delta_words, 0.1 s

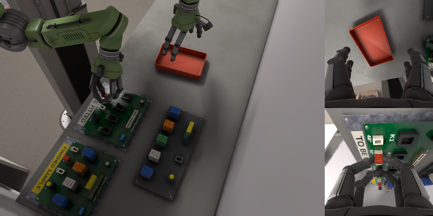R -164 716 450, -17 89 -43, 92 -1 -39, 10, tips 18 -13 145, 18 13 146, -18 4 145, -18 -4 145. L 98 637 633, 0 100 0, -66 0 -75, 126, tips 18 74 147, 18 -74 147, -18 -74 147, -18 74 147. Base. Camera 766, 4 87 50, 100 -4 0

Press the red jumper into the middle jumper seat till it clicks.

R left 3 down 13 near 1 tipleft 1 close 10t501531482i500457471m500462468r500538468 L right 1 near 1 tipaway 0 B500500500
